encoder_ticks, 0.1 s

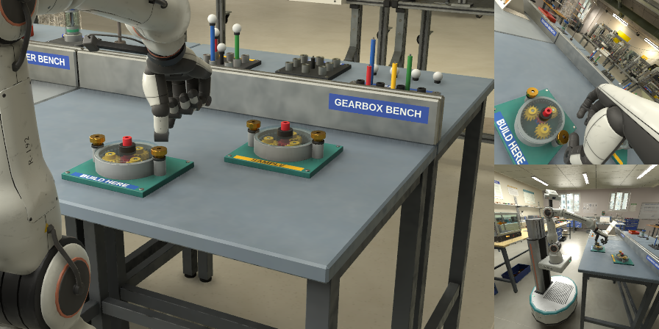R joints -15 -12 119 6 39 -35, 536 187 82, 5 3 -100, 87 49 6, 22, tips 24 36 155, 24 97 157, 9 62 106, -14 57 94, -30 56 85. Torso joints 328. Base. Camera -458 -687 536, 76 53 -36, 57 -82 0
1877,1914,3407,2122,2495,1649,22,24,36,155,24,97,157,9,62,106,-14,57,94,-30,56,85,328,0,0,2048

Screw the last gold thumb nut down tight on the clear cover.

1897,1908,3412,2189,2537,1509,22,24,36,154,24,96,156,8,62,105,-15,57,94,-30,56,85,328,0,0,2048
